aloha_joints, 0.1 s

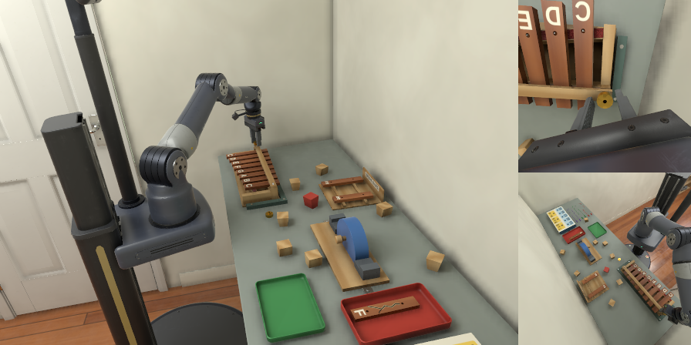R joints -44 71 34 0 76 -143, 525 456 88, 0 -1 -100, -13 99 -1, 40. Torso joints 525. Base. Camera -17 -1040 737, 30 84 -45, 92 -38 -9
[-0.776, 1.237, 0.593, -0.003, 1.319, -2.498, 0.37, 0.525, 0.000, 0.000, 0.000]

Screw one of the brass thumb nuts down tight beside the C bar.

[-0.777, 1.234, 0.601, -0.004, 1.311, -2.858, 0.18, 0.525, 0.000, 0.000, 0.000]
